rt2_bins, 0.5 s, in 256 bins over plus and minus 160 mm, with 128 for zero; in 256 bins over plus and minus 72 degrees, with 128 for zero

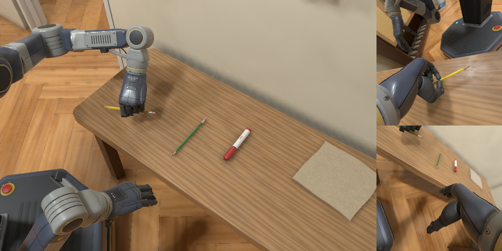R 367 -48 50, 0 1 -100, 82 57 0, 96, tips 15 -12 123, 21 106 124, 4 106 125, -13 107 122, -28 104 102. L 383 277 42, -8 3 -100, 30 95 1, 0, tips 17 -38 106, 19 -54 108, 6 -45 65, -10 -42 57, -22 -41 52. Camera 487 -395 831, 7 60 -80, 99 -14 -2

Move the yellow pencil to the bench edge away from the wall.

0 128 128 128 128 128 128 0 128 128 128 128 128 128 128 128 128 128 128 128 128 128 128 104 98 107 128 127 85 255 128 128 128 128 128 128 128 128 128 128 128 128 128 128 128
